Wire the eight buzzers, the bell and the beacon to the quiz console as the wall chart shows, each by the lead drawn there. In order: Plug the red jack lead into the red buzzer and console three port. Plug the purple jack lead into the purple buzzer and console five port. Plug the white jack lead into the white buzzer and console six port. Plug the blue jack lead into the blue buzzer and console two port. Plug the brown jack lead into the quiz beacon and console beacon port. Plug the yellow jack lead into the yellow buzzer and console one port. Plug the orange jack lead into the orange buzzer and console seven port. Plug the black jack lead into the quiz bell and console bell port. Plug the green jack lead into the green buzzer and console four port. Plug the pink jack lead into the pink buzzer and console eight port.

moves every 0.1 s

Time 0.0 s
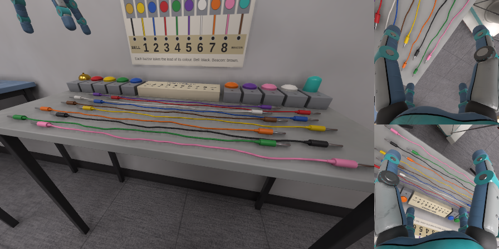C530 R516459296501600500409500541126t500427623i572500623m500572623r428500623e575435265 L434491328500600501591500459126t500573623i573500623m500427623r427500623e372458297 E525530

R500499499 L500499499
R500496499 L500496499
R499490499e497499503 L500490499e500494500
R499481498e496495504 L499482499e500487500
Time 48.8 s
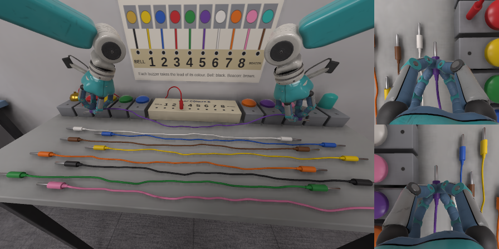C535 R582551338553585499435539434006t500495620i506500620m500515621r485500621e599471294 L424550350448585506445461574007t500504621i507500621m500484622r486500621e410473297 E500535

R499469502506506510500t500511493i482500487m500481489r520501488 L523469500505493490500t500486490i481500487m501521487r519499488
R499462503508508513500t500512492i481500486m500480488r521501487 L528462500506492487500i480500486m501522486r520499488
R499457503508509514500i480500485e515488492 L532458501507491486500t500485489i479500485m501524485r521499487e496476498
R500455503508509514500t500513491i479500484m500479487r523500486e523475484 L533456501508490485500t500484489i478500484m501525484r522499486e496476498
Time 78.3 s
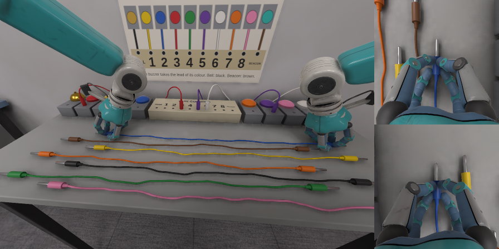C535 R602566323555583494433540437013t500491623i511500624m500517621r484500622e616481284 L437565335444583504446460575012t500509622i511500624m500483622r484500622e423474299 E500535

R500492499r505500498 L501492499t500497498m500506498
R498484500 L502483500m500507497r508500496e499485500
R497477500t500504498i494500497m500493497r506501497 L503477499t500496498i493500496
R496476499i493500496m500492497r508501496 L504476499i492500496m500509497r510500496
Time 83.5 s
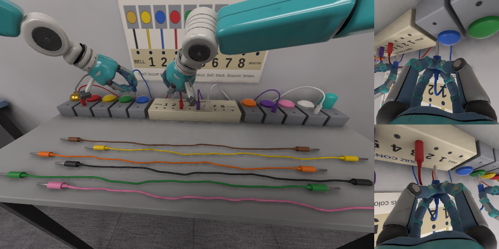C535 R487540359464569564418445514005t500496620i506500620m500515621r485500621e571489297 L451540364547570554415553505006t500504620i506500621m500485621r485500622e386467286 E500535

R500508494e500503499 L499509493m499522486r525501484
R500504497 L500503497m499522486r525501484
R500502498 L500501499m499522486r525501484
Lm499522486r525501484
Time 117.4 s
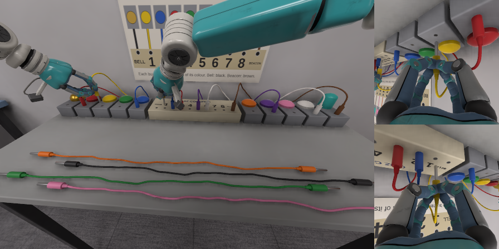C535 R479543358468572562415449515005t500496620i506500621m500514621r485500621e561486297 L416543364542573553412547505006t500504621i506500620m500485621r486500621e374469275 E500535

R501505498499500500500m499479486r522499486 L500505498m501523484r521498487
R501505499m499479486r522499486 L500505499m501523484r521498487
R499505501m499479486r522499486 L501504501m501523484r521498487
R499505502m499479486r522499486 L502504501m501523484r521498487
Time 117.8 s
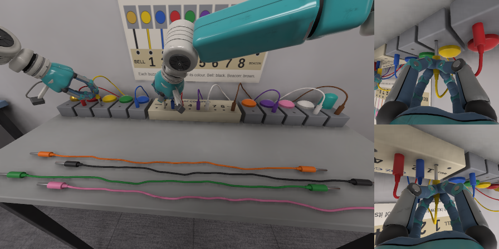C535 R479546358468572561415449516005t500496620i506500621m500514621r485500621e561488297 L416545364542574552412547504006t500504621i506500620m500485621r486500621e374471276 E500535

R499506500m499479486r522499486 L501506500m501523484r521498487
R500508498i477500483m500478486r523500486 L500508499m501523484r521498487
R500511498 L500511499m502523484r521498487
R501514499 L500514499m502523484r521498487
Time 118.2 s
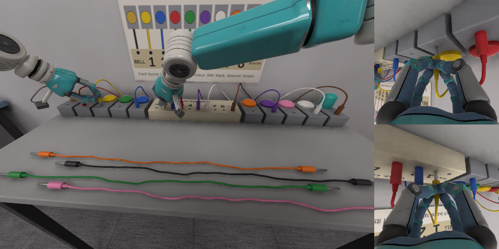C535 R479549358468572561415449515005t500496620i506500621m500514621r485500621e560490296 L416549365542574553412547504006t500504621i506500620m500485621r486500621e375474276 E500535

R501518500t500516488i474500479m500475482r526500482 L500518498t500484489i477500482m501525483r523498486e504512503
R501518499t500518486i471500475m500472479r529500479 L500517499t500482486i474500478m501528479r526498482e504511503
R501517499t500520484i469500471m500469476r532500475 L500516499t500480484i471500475m501530477r529498479e503509501
R501514499 L500512499t500479483i470500473m501532475r530498478e502508501
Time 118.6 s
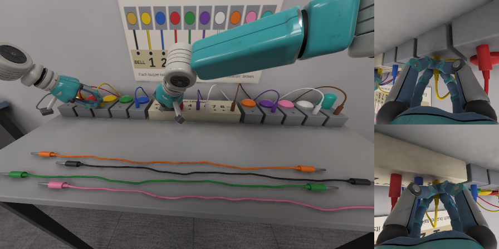C535 R479554359467571562415449515004t500497620i506500621m500514621r485500621e558493296 L416554365542573553412548505005t500504620i506500620m500485621r486500621e376478277 E500535

L500508499m501531475r530498478e502506502
R501507499 L500506499m501531475r530498477e502502502
R501501499 L500500499m501531475r530498477e500496500
R501496499 L499495499m501531475r530498477e499494500
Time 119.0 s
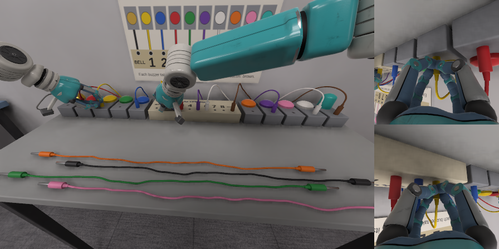C535 R479554359468572562415449515004t500497619i506500621m500514621r485500621e558493295 L416554365542573553412547504005t500503620i506500620m500486621r486500621e376477277 E500535

R501498499 L500497499m501531475r530498477e500496500
R501500499 L500500499t500482486i473500477m501528479r527498481
Lt500484488i476500481m501525482r524498484
Lt500486490i479500484m502523485r521498487
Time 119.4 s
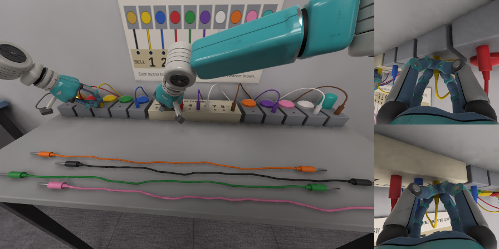C535 R479554358468572561415449515004t500497619i506500621m500514621r486500621e558493295 L416553364542574553412547504005t500504620i506500620m500485621r486500621e376477277 E500535

Lt500484488i476500480m501526482r524498484
Lt500482485i473500476m501529478r527498480
R501501499t500519485i470500473r531500477 Lt500486489i478500483m501523485r522499486
Rt500509492i480500484m500478486r522500486 Lt500496497i493500496m500507497r507500497
Rt500492501i502500498m500496498r504500498 Lt500501500i501500500m500499500r499500500
Rt500481503i517500502m500508502r492500502 Lt500502500i502500500m500498500r498500500
Rt500481504i518500503m500510503r490500503 L500500499t500503500i503500500m500498500r497500500
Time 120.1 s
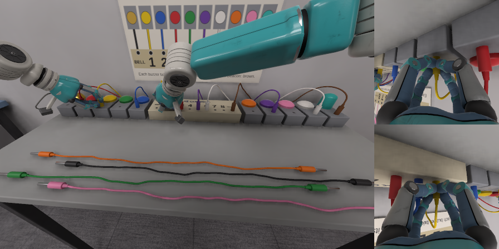C535 R479554358468572561415449515013t500490620i509500620m500516621r483500621e559493295 L416554364542574553412547504010t500506621i508500621m500483621r483500621e376477277 E500535

Rm500510502r491500502 Lt500505500i504500500m500496500r496500500
Rr492500502 Lt500514501i512500501m500489501r489500501
Rt500493502m500502500r494500501 Lt500514502i512500502m500487501r488500501
Rt500492502m500499500r495500501 Li511500502m500492502r493500502
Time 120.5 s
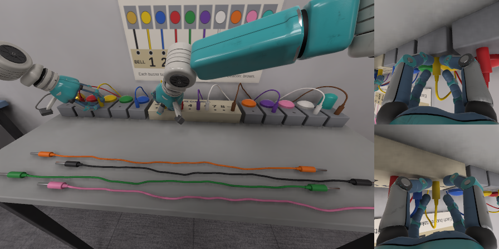C535 R479554358468572561415449515031t500481621i523500623m500525623r475500624e559493295 L416554364542574552412547504030t500518622i517500622m500474622r475500622e376477277 E500535

Rt500491503 Lt500506501m500499501r499500501
R502499499t500491503r498500500 L499498499t500505502m500504501r504500501
R503496496t500491503 L497495496t500506502i503500501m500505500
R505491492t500490503r500500499 L495490493
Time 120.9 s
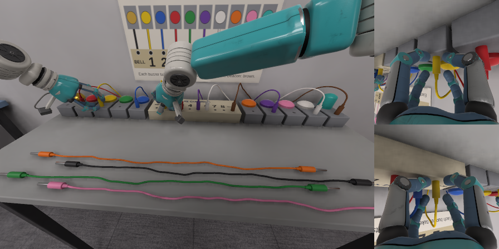C535 R479553358468572561415449515033t500478622i524500623m500524623r473500624e559493295 L415553364542574552412547504035t500523623i523500623m500474623r474500623e375476276 E500535

R508484487r501500500e516489505 L492483488t500504501i501500500
R510478483500500500500t500497501r501500500e520484506 L489478484t500500499
R512477480498498498500t500504499r502500500 L488477483499502502500t500498499
R514481481496496495500t500506499 L490482484497504505500
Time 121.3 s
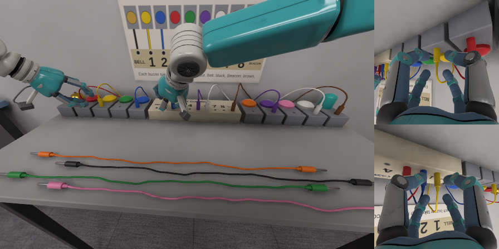C535 R484546351468574560414451515039t500471624i524500623m500524623r474500624e567487298 L411546358542575552411546505036t500525623i524500623m500476623r476500623e370468271 E500535

R515487486495494492500r502500500 L495488488496506509500
R516492488493492489500 L497493490495508512500
R517494489491491488500 L499495491494509513500
R517496489491490487500 L500497490494509514500e510482508
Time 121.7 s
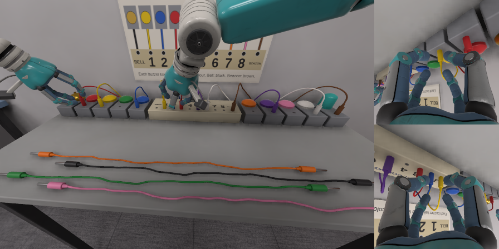C535 R491543345474583549407465510034t500476624i524500623m500524623r476500623e572479299 L409542353534584542406532512035t500524623i524500623m500476623r476500623e371461271 E500535

R520498488491490487500 L500498489494509514500e511481508
R524498485491490487500 L500498487494509514500
R531499482491490487500 L499500484494509514500
R537501479492490487500 L499501481494509514500
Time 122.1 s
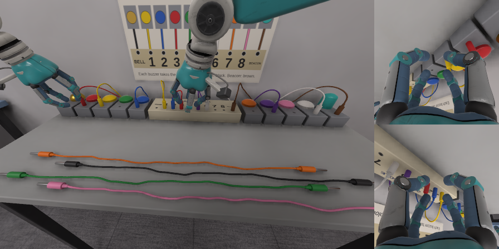C535 R502543339485593534401485498034t500476624i524500623m500524623r476500623e577473299 L409543347520593530404514523035t500524623i524500623m500476623r476500623e375454275 E500535

R541502477492490487500 L499502479494509514500
R543503475491490487500e524488496 L499503478494509514500
R544503474491490487500e521487496 L499503477494509514500
R544503475491491487500 L499503477494508514500
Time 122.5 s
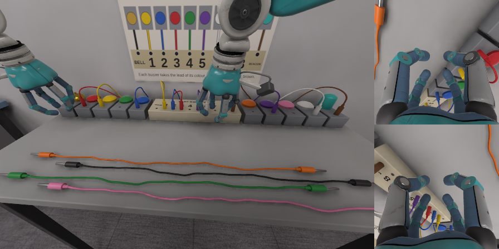C535 R521545329499598522401503484034t500476624i524500623m500524623r476500623e587468298 L408545338504598520406496535035t500524623i524500623m500476623r476500623e378449276 E500535

R544503474491491487500 L498503477494509514500
R543503475491490487500 L499503478494509514500e505499504
R543504475491490486500 L499504477494509514500e505502505
R543504475491490486500 L498503477494509514500
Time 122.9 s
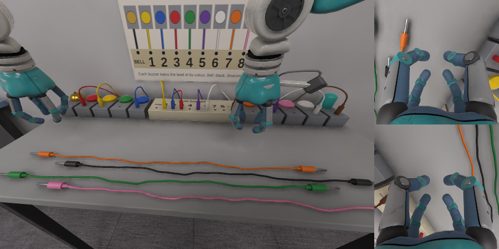C535 R540547318516598510407519468034t500476624i524500623m500524623r476500623e596465295 L407547328485598512414481548035t500524623i524500623m500476623r476500623e381448278 E500535

R544503475491490487500 L499503477494509514500e508501507
R543504475491491487500 L500503478494509514500e506506507
R539505477492491487500 L499504480494508514500
R534506479491490487500 L498506482494509514500
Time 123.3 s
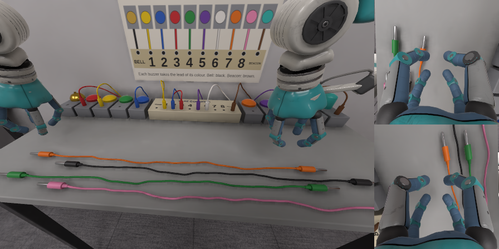C535 R559549307534594501418531452034t500476624i524500623m500524623r476500623e603463292 L406549319466594506427469561035t500524623i524500623m500476623r476500623e384449281 E500535

R526509484491490487500 L500508486494509514500e514509513
R518511489492491487500 L501510490494508513500e512518513
R512512493493492489500 L500512493495507511500e514517513
R509512494494493491500 L499512494496506509500
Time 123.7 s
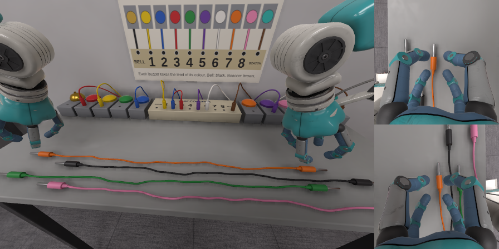C535 R568554302551586496432538438034t500476624i524500623m500524623r476500623e600466294 L406553314449586504442462572035t500524623i524500623m500476623r476500623e390454287 E500535

R506510495497496495500 L500508495498504506500
R504506496499498497500 L500505497499502503500
L500502498
R500500499
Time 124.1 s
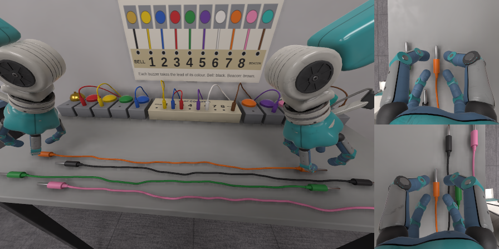C535 R571557301556583496437540434034t500476624i524500623m500524623r476500623e598469294 L405556313444583504447461575035t500524623i524500623m500476623r476500623e393457289 E500535

hold
hold
R500502499 L500503499
R501506500 L500507499
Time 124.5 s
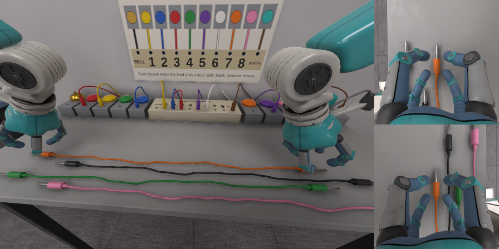C535 R571558301556583496437540434034t500476624i524500623m500524623r476500623e598469295 L405557313444583504447461575035t500524623i524500623m500476623r476500623e393457289 E500535

R501511500 L501512499500499500500
R500514500500499501500 L501515500
R500514499 L501514500
R501512499 L501512499501500500500
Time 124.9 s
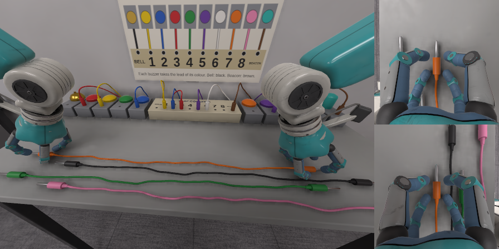C535 R571564301555583496437539433034t500476624i524500623m500524623r476500623e597474295 L406564313444583503446461575035t500524623i524500623m500476623r476500623e395462291 E500535

R500508499e496505501 L500508499
R500506499r499500500e496504501 L500506499
Rm500503501e497502501 L499505499
R501504499r495500502 Lr496500502
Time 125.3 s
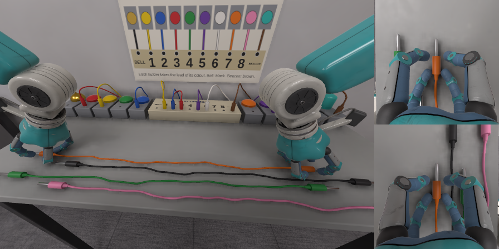C535 R570565302555583497437539433030t500476624i524500623m500519621r480500621e596474295 L406565314444583504446460574031t500524623i524500623m500480621r480500622e395464292 E500535

Rm500506503 Lm500495502r494500502
Rm500507503r493500503 Lm500494503
Rm500508503r492500503 Lm500493503r493500503
Rt500506500i495500500m500501503r499500503 Lt500495500i495500500m500500502r500500502
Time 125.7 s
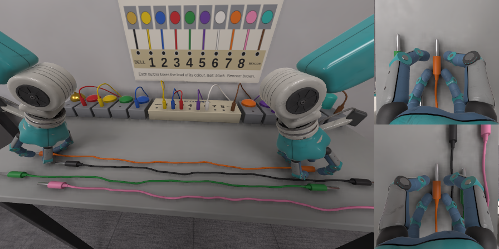C535 R570565301555583497437539433029t500476624i524500623m500519621r480500621e596474295 L406565314444583504446460574030t500524623i524500623m500480621r480500622e395464291 E500535

Rm500499502r501500502 Lm500501502r501500502
Rt500506500i495500500r501500502 Lt500495500r502500501
Rt500506499i495500500m500503501r497500501 Lt500495500i495500500m500497501r497500501
Rt500506499i495500500 Lt500495500i495500500
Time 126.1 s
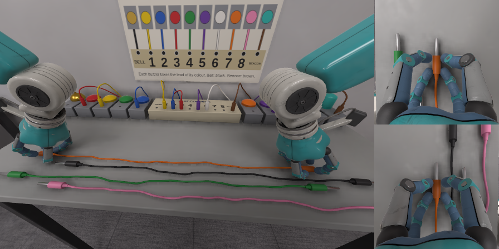C535 R570565301555584497437539433019t500484623i518500623m500517622r483500622e596474295 L406565314445583504446460574021t500517623i518500623m500483622r483500622e395464291 E500535

Rt500506500i495500500 Lt500495500i495500500
Rt500505500i494500500 Lt500495500i495500500m500496502
Rt500504500i494500500 Lt500495500i495500500
Rt500500499i494500500 Lt500495500i495500500r496500502
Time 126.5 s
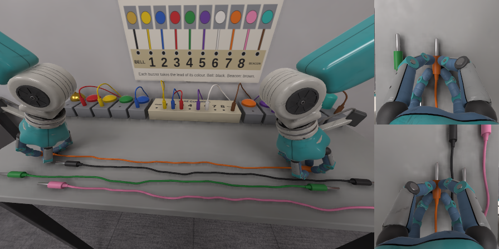C535 R570566301555584497437539433014t500489624i512500624m500517621r483500621e596474295 L406565314445583504446460574016t500511623i513500623m500483621r483500621e395464291 E500535

Ri494500500 Lt500495500i495500500
Rt500508496i489500494m500494498r506500498 Lt500498499i497500499m500498501r498500501
Rt500519490i475500482m500479489r521500489 Lt500494496i491500495m500505498r505500498
Rt500526482i464500467m500468477r532500477 Lr506500498
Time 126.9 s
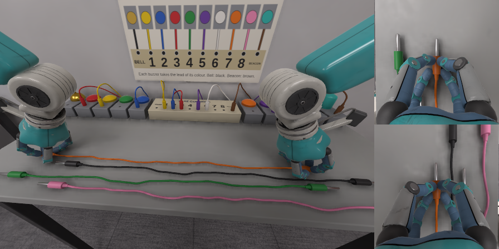C535 R570565301555583496437539433011t500491622i511500624m500515621r484500621e596474295 L406565314444583504446460574013t500510623i511500623m500483621r483500621e395464291 E500535

Rt500523483i467500471m500471479r529500479 Lt500495497
R501502499t500520486i471500476m500474482r526500482 L499501499
R500499500t500517488i474500479m500475483r526500483 L500497499
R499493500t500517488i474500479m500474482r527500482 L501490499
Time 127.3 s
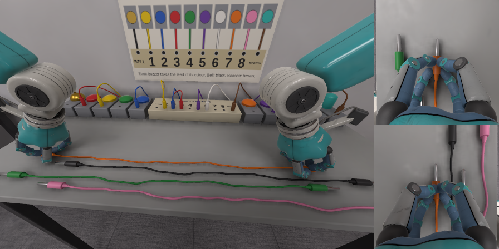C535 R571565301556583496437539433005t500496620i506500620m500514621r485500621e596474295 L406564313444583504446460574012t500508622i508500622m500483621r483500621e395464291 E500535

R498484500t500517487i473500477m500473480r527500480 L502482500m500506498
R497477499t500515488i474500479m500474481r526500481 L503477499t500496498i494500497r506499498
R496476499t500512492i478500484m500478486r522500486 L504476499t500495498i493500496m500507497r507499497
R496480500 L504480499t500495497i492500495m500509496r509499496
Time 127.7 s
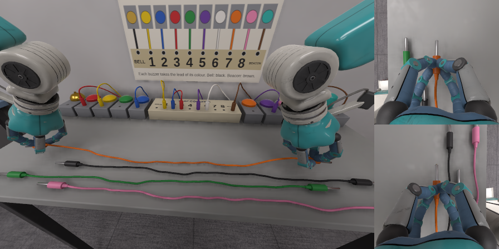C535 R569556301555583496437539433004t500497619i506500621m500514621r485500621e597469295 L408556313444583504446460574010t500507621i507500621m500483621r484500622e394458290 E500535

R498488499 L502489499t500494496i490500494m500510495r510499495
Ri477500483 L500496499t500493496i490500494m500511495r511499495
Lt500493496i489500493m500512494r512499494
Lt500492495i488500492m500513494r513499493
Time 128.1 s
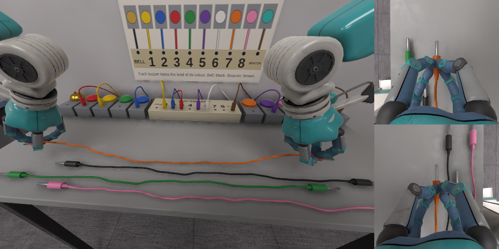C535 R569554301555583496437539433004t500497619i506500621m500514621r485500621e597467295 L408554313444583504446460574008t500506621i506500620m500484621r484500621e394456289 E500535

Li486500491m500514493r514499492
R499498500 L502497500t500491494m500515492r515500491
R499494502501501502500 L506493502501499498500t500490494i485500490r516500491
R499487505503502504500 L512487505502497496500t500489493i484500489m500517490r517500490
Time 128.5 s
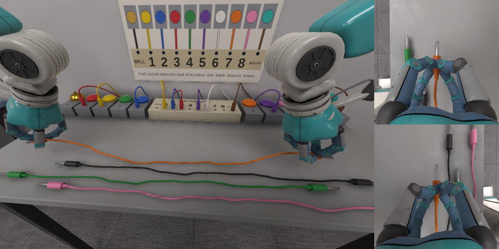C535 R568553302554584497435538434004t500497619i506500621m500514621r485500621e598466294 L409552314446584504445461573008t500505621i506500620m500485621r485500621e394456289 E500535

R499479509505504506500 L520480507503495493500i483500488m500518490r518500490e503487499
R499472513506506509500 L528473510504494491500t500488492i482500487m500519489r519500489
R499466516507507511500 L534467513505493489500i481500486m500520488r520500487
R499463517507507512500 L537463514506492488500t500487491i480500485m500520487r521500487
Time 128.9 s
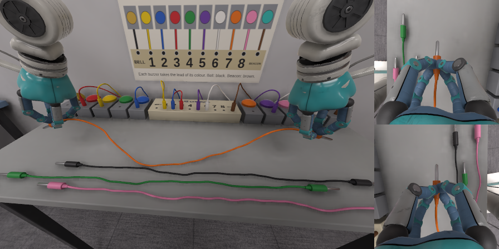C535 R567541308541591500425534444004t500497619i506500621m500515621r485500621e605458290 L422541319458591505433465565007t500505620i506500620m500485621r485500621e395449288 E500535

R498462518507507512500 L538462515506491487500t500486490i479500484m500521486r522500485
R498462518508508513500 L538462515506491487500r522500486
R498462518508508513500 L538463515506491487500m500521487e508483498
R498462519508508513500 L540463516506491487500
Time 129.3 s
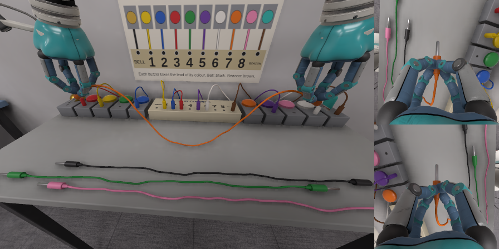C535 R566525317523597507413524456004t500497619i506500621m500515621r485500621e614450283 L440525326475596509419474552006t500505620i505500620m500486620r485500621e397442287 E500535

R498465520508508512500 L540465516506491487500
R498468521508508513500e510488487 L540468518506491487500
R498470523508508513500 L542470520507491487500
R499472524508508513500 L543472521507491487500
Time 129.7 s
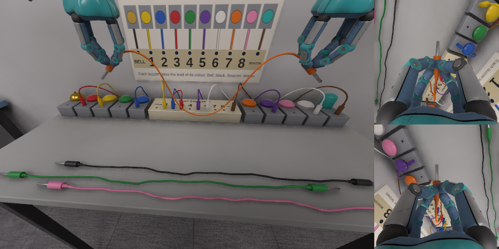C535 R564512327506598517405511470004t500497619i506500621m500515621r485500621e619445277 L458512335492598516409486539006t500505620i505500620m500486620r485500621e403438288 E500535

R499474524508508513500 L543474522507492486500
R498475525509508513500 L543475523507491486500m499521487e520497506
R498475525509508513500m501478485 L543475523507491486500m499521487e523496506
R498475525509508514500r522501486 L544474522507491486500m499521487e524498506
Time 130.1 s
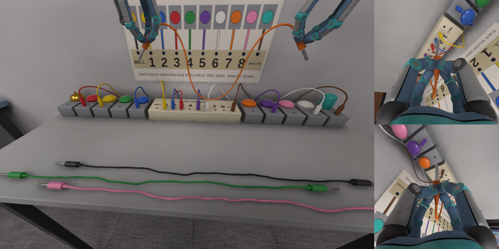C535 R563502339489595530402495482004t500497619i506500621m500515621r485500621e622444274 L477501346510596526403503525006t500505620i505500620m500486620r485500621e412437291 E500535

R498476525508508514500m501478485r522501486 L544475522507491486500m499521487e525500506
R498477524508508513500r522501486 L542476522507491487500m499521487e526501505
R498478525509509513500m501478485r522501486 L543477522507491486500m499521487e527502505
R498481524509509514500m501478485r522501486 L543481521507491486500m499521487e527503504
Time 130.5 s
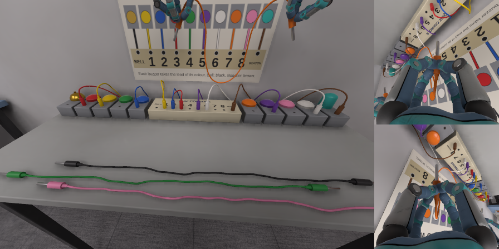C535 R562492350476587543403476492004t500497619i506500621m500515621r485500621e623445273 L496491356524590537403521513006t500505620i505500620m500486620r485500621e423438293 E500535

R498487523509508514500m501478485r522501486 L543486521507491486500m499521487e529505504
R498494522509508514500m501478485r522501486 L542493520507490486500t500484488i476500481m499524484r526500483
R498499522509509514500m501478485r522501486 L541499519508490485500t500482486i473500477m499527481r529500479
R498505520509509514500m501478485r522501486 L539505517508491486500t500480483i471500473m499530477r531500475
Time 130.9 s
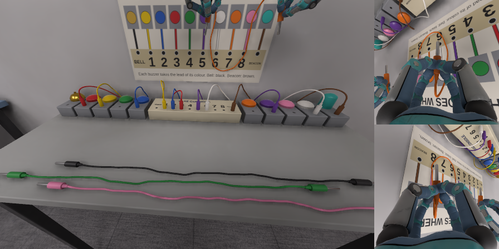C535 R560490360465574557410457500004t500497619i506500621m500515621r485500621e625448273 L514490365536579550408540502005t500504620i505500620m500486620r485500620e436441295 E500535

R497512516508507512500m501478485r522501486 L532512514506492488500t500480484m499529478r531500476
R498521512506505509500m501478485r522501486 L525521509505494491500m499529478
R499531507504503505500m501478485r522501486 L516530505503496494500t500482485i472500475m499528479r530500477e514517502
R500538502502502503500m501478485r522501486 L508538501502498496500t500487491i478500484m499521487r523500486e508518503
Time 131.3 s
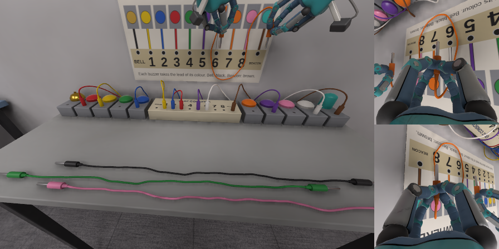C535 R560501365461565565415447503004t500497619i506500621m500515621r485500621e626455274 L524500369540571558414551498005t500504619i505500620m500486620r485500620e445448296 E500535

R500544498m501478485r522501486 L502544499i479500484m499520487r522500486e506520504
R499547497m501478485r522501486 L500547497m499520487
R500548496m501478485r522501486e499522505 L500548495t500487491m499520487
R501545494m501478485r522501486 L499545493m499520487
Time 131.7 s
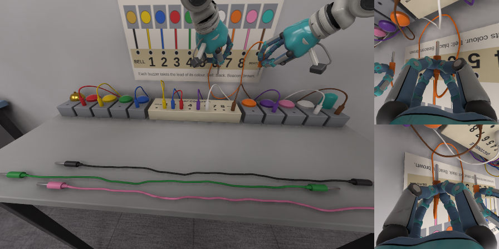C535 R559522364460565565416446503004t500497619i506500621m500515621r485500621e625464276 L525521368541570558414552498006t500505620i505500620m500486620r485500621e447458297 E500535

R500540489m501478485r522501486 L499540489m499520487
R499534485501501499500m501478485r522501486 L499534485m499520487
R499528482m501478485r522501486 L498528481m499520487
R499523481m501478485r522501486 L498522480m499520487
